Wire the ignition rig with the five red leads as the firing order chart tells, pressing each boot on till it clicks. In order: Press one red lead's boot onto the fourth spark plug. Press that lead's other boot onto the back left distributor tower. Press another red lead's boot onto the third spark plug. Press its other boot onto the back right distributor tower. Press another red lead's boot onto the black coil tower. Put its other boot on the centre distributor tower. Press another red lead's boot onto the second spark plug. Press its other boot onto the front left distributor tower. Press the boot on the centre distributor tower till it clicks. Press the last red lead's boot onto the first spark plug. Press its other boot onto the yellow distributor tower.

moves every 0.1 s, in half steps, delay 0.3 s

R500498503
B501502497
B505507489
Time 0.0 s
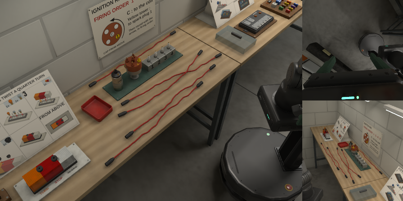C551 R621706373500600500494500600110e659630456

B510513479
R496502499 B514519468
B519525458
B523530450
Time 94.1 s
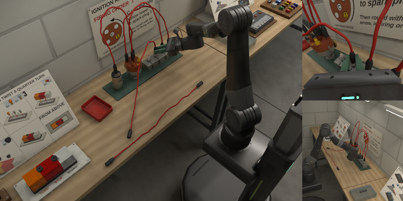C551 R497758551410539518519500598016e575664482

hold
R504494498501500498510
R504494498501500498508
hold
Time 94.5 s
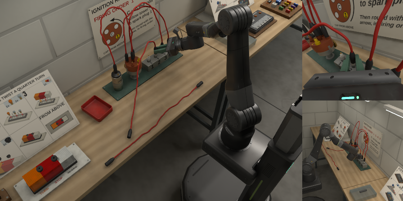C551 R497758551410539518520500598016e575664482

hold
R506494499
R517490495
R534480489498502499514
R539478470488508493500
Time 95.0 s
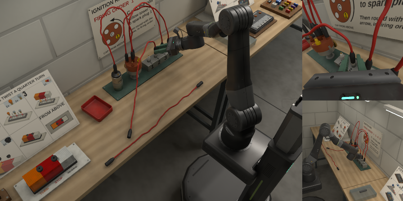C551 R497757551410540518520500598024e575663482

R533484452478512485500
R524488437475514483500
R520492429474516482500
R515494423472518480500
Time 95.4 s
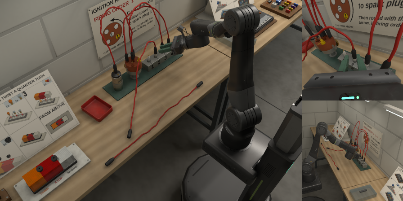C551 R504753546412544519524505597024e579660476

R511496419471518482500
R506498418471518482500
R502502420471520482500
R498504422472520483500
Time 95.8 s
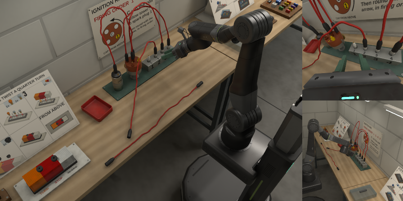C551 R508752533421558519535518592038e584655458

R494504421472520483500
R487506420472520483500
R481510421472520483500
R474514420472520483500
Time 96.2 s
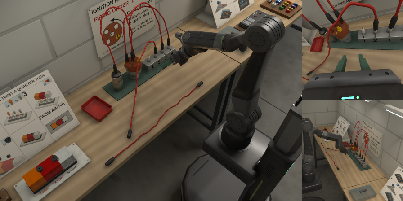C551 R508752513434573515553532578038e590653444

R468516421472522483500
R463518422472522483500
R457518422474522484500
R451518423475522483500
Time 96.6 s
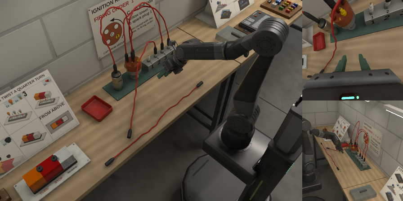C551 R504755495446584509569538561038e593652440

R447520422474522482500
R444520422474522482500
R443518421475522483500
R444516422475522483500
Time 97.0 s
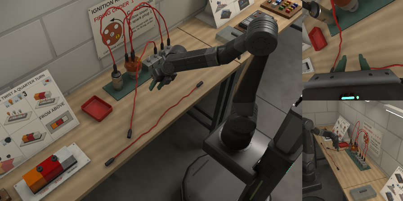C551 R494759477459591500583538541038e587653441

R446516424475522480500
R449514423475522480500
R453512424477522481500
R460510428477520481500
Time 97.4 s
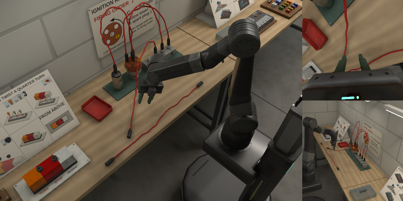C551 R481763460472595489593530520038e572655442

R467510433476520479500
R476510443478518480500
R485512455479516481500
R494510469484512485500
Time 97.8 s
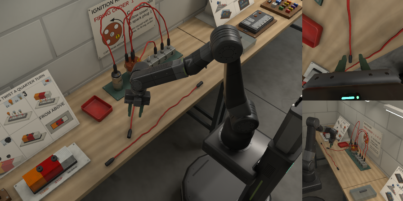C551 R471766443484596476599516499038e558659440

R500510484490508490500
R502506494494506495500
hold
hold
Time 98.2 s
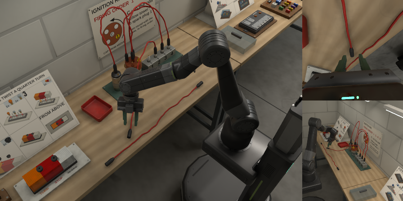C551 R468769434494593464599501487038e548663439

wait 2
R503498502
hold
R504496501
hold
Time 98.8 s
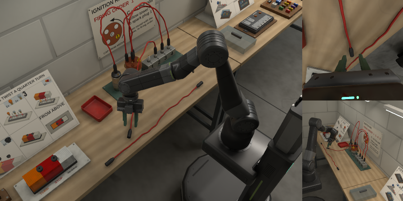C551 R467769434495593463599500485038e547663439

hold
hold
R499514494500498500500
R496530486500496500500
R495538483500496500500
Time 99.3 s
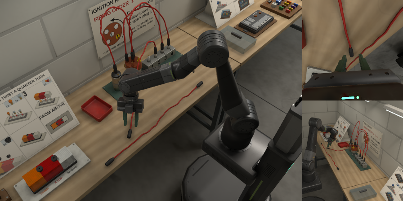C551 R468769434495593463599500485038e547663439

R497538485
R500532487
R500524490
R502512494
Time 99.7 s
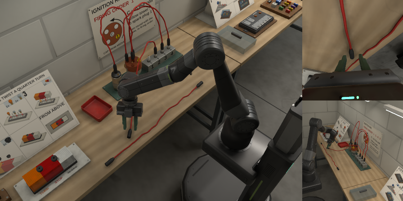C551 R467775431496593463599499487038e544665438

hold
hold
R502498501500500500462
hold
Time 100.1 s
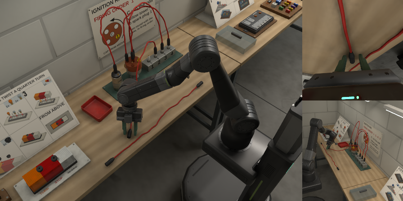C551 R466780429496593463599499487038e540667437

hold
hold
hold
hold
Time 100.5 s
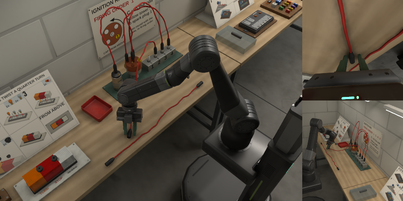C551 R466781429496593463599499487032e540667438

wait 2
R503482502504498501500
R502468507510496503500
R503466512520494503500
R504470521529490505500
R504472527533488506500
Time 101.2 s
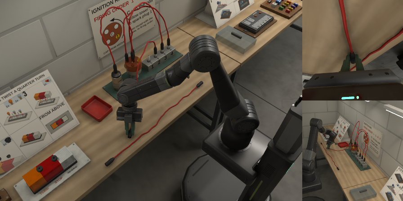C551 R466779429496593464599500488015e541667437

R504470534535490505500
R502468542536490506500
R500466548536490506500
R499462556536490506500
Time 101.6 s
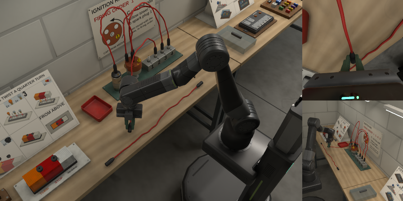C551 R467772434494598483600505495015e547663434

R497458562536490506500
R496454566536488506500
R496454569536488506500
R498452573535490507500
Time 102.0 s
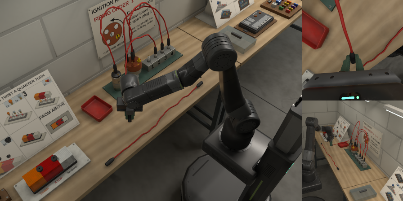C551 R466765444490599509599509505015e552661433

R499452576535490507500
R499454578537490509500
R501456580538488507500
R502458581536488506500
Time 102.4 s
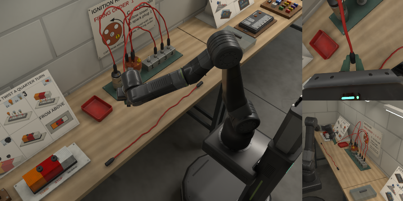C551 R465755459484592534598511517015e557659434

R504462585535490507500
R507466587535490507500
R510468587535488507500
R511474588537488509500
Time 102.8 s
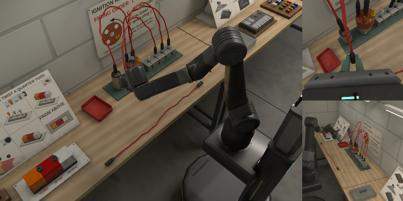C551 R464745477475579556595510528015e560658437

R513480590537488509500
R514486585533488506500
R515490578531488506500
R512496558523490506500
